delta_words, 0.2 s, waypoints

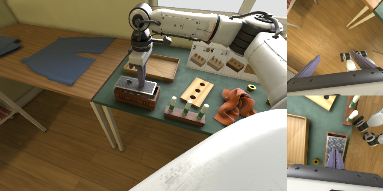R -7 379 414, 0 100 0, -31 0 -95, 3. L -425 275 56, 0 100 0, 87 0 50, 128. Base. Head -30 48. Camera 1289, 0 74 67, 100 0 0

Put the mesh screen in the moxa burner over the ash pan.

R right 5 down 11 near 1 tipaway 0 close 3 L right 0 B500500500
